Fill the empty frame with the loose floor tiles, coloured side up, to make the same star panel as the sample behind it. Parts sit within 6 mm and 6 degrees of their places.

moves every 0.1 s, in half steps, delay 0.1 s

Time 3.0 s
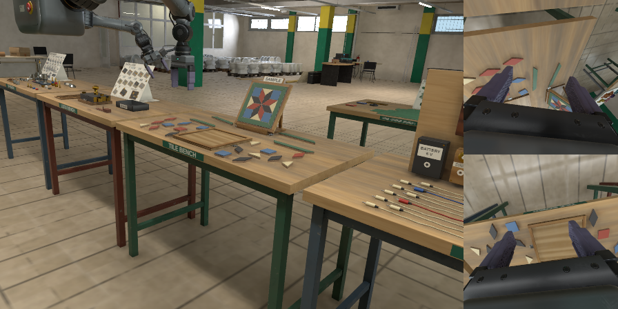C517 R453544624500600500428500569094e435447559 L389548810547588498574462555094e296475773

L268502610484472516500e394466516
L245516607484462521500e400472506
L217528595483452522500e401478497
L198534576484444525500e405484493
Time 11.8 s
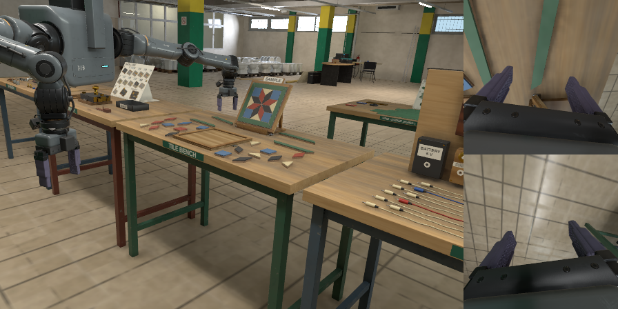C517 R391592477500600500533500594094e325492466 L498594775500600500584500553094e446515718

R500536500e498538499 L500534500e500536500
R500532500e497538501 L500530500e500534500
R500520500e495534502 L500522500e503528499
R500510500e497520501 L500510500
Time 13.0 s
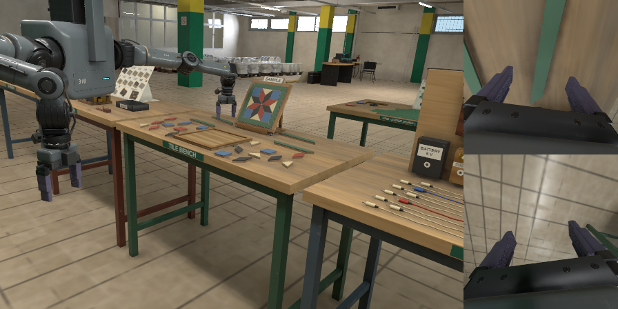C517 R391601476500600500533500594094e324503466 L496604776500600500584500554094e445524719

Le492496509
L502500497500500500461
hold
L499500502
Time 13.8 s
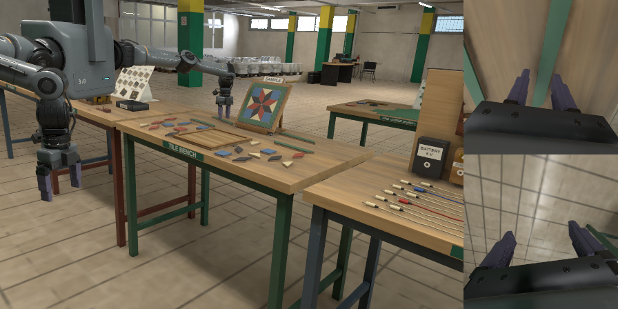C517 R391601476500600500533500594094e324503466 L494606778500600500584500554040e442523722

L508508509
L507510504
L503510502
L500514500
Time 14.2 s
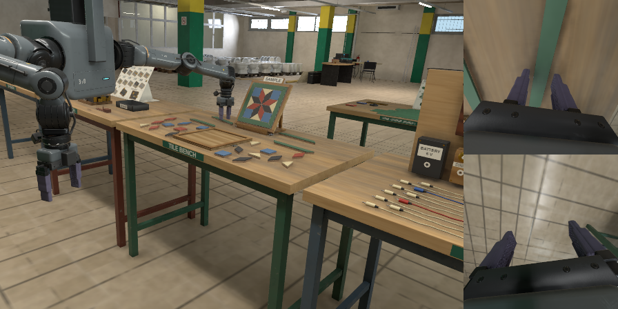C517 R391601476500600500533500594094e324503466 L495607779500600500584500554040e444526721

L500516500
L500510500
hold
hold
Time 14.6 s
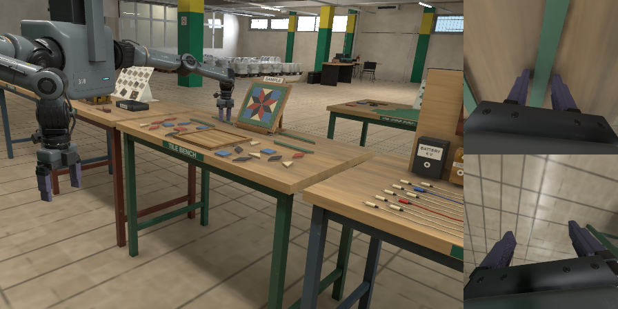C517 R391601476500600500533500594094e324503466 L495610779500600500584500554040e443527721

hold
L500500500500502500460
hold
L500500500500500500500
hold
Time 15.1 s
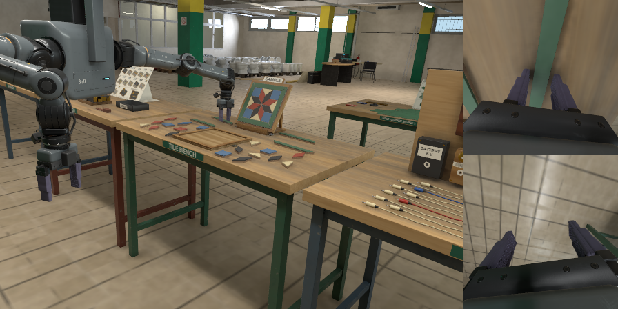C517 R391601476500600500533500594094e324503466 L495610779500600500584500554036e443527721

hold
hold
L500496500
L500478500
L497458501
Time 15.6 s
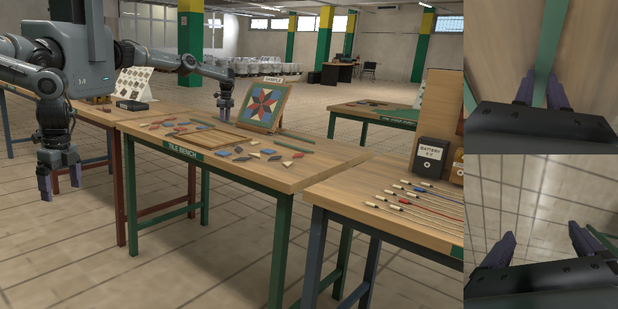C517 R391601476500600500533500594094e324503466 L495610779500600500584500554026e443527721

R502500501 L485464494500506500500e485460523
L469478482499512502500e446442559
L460482473499518502500e414452580
L457486462500524500500
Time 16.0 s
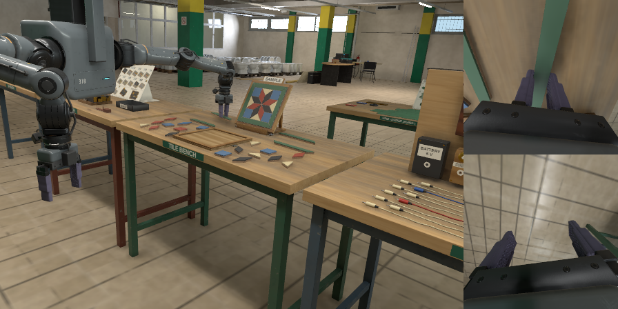C517 R391601476500600500533500594094e324503466 L492603777500600500587500550026e438518727

L456494452500528500500
L455500445500528500500
L451500431500532500500
L445500414497540501500
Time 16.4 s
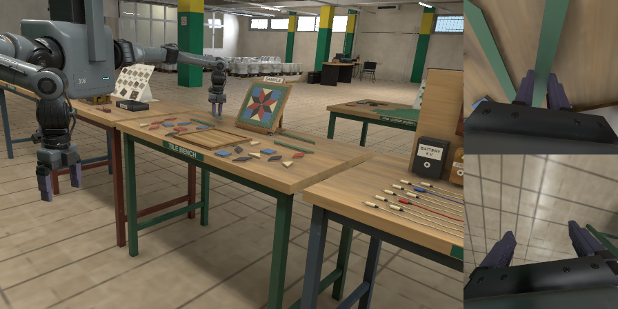C517 R391601476500600500533500594094e324503466 L482601767500600501595500532026e416516742

L445500398497546501500e431506525
L452500393499546502500e449488517
L459500390499546502500e467476509
Re502496501 L464502388499548502500e486472504
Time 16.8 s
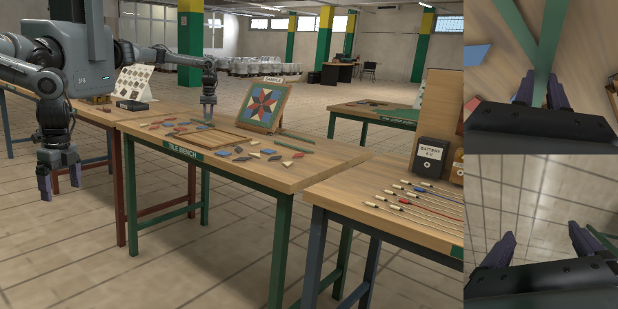C517 R391601476500600500533500594094e325503466 L471601746500600501600500500026e400517748

Re503496502 L469502384497548501500e503470499
L470504382496546503500e515480494
Re494508499 L476502383499546502500
L481502384499546502500
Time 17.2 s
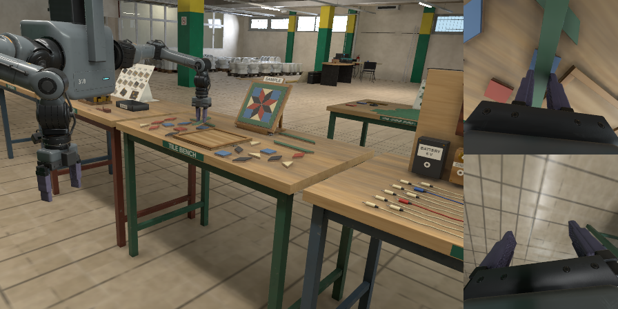C517 R391601476500600500533500594094e325502466 L464601722500600501594500465026e399511748

L483504392499542502500
L486504407499536502500
L490508428499528502500
L495512451499520502500
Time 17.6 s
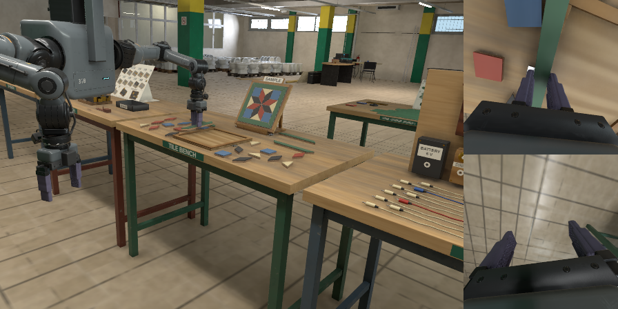C517 R391601476500600500533500594094e325503466 L460601699500600501578500437026e409514745

L497510473
L498504492498504499500
hold
L499500502500500500500
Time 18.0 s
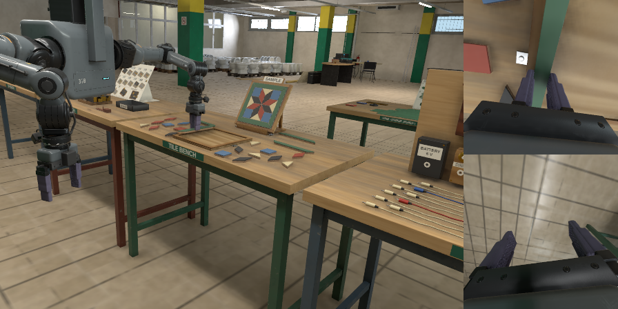C517 R391601476500600500533500594094e325503466 L460603692500600500572500430026e413515743

hold
L504500497
L505500496
L502502497
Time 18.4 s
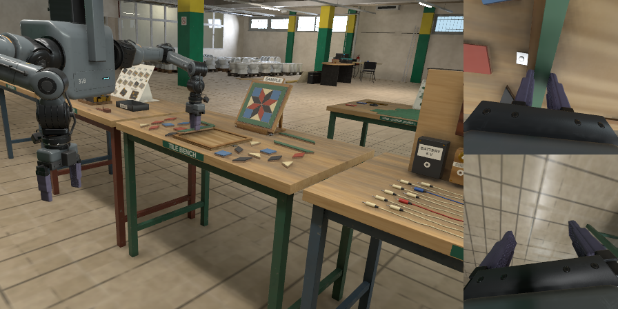C517 R391601476500600500533500594094e325503466 L460604692500600500572500430026e413515743

hold
L500508500
L502516501
L499516502
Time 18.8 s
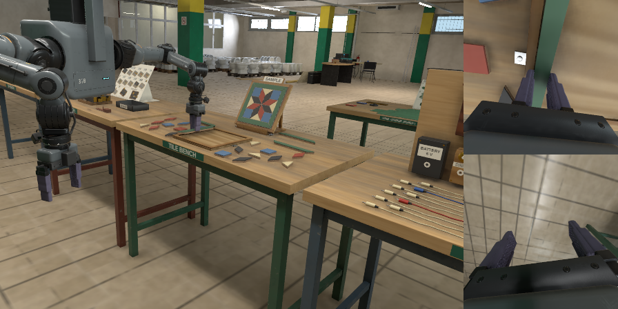C517 R391601476500600500533500594094e325503466 L460605691500600500572500430026e414516743

L495508504
L495504504
L498504503
L499502502502500501500
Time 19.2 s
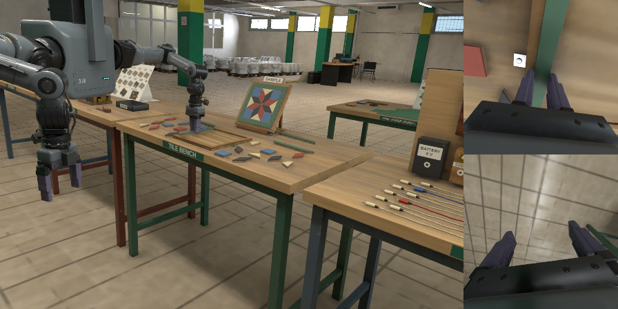C517 R391601476500600500533500594094e324503466 L460607691500600499572500431026e414516743

hold
hold
L499502502500500500514
hold
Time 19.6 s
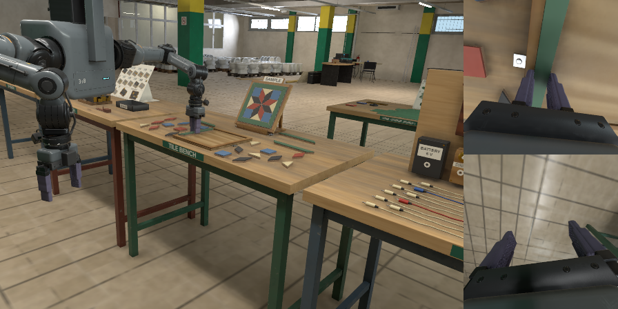C517 R391601476500600500533500594094e325503466 L460607691500600500572500431026e414516743

hold
hold
L499500502
hold
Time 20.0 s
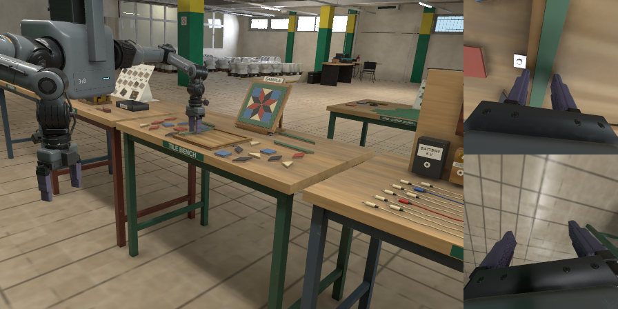C517 R391601476500600500533500594094e325503466 L460607692500600500572500431039e414516743

L500496500
L500486500
L500476504500504500500
L500468525500518500500
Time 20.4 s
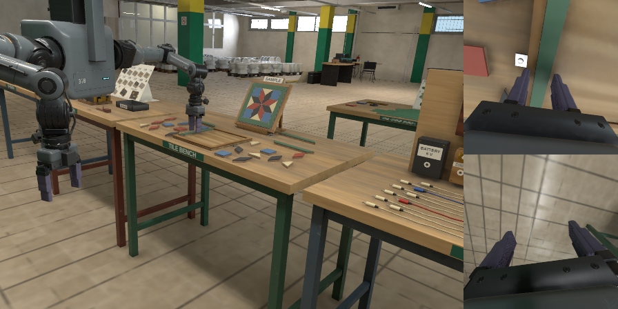C517 R391601476500600500533500594094e325503466 L460605692500600500572500430040e413516743

L502470549500534500500
L504482571500548500500
L502494586500558500500
L502498591500562500500e451488514
